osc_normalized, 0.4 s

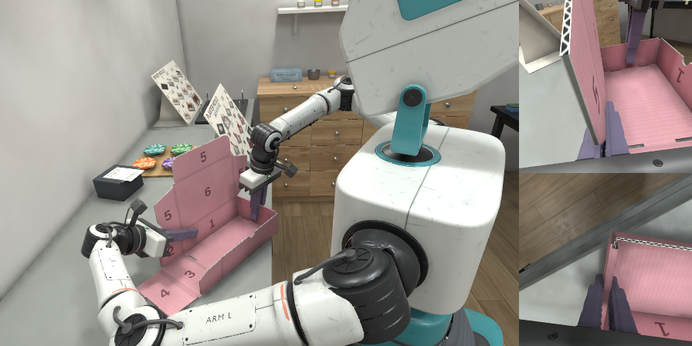R 467 -111 37, 18 -2 -98, 10 100 0, 9. L 559 64 52, -8 -88 -47, -100 10 -1, 3. Base. Camera -24 554 625, 51 -72 -48, -83 -56 -4

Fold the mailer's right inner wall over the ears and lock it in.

[0.000, -0.003, -0.071, 0.001, -0.008, 0.001, 0.88, 0.000, 0.000, 0.000, 0.000, 0.000, 0.000, 1.00, 0.000, 0.000, 0.000]
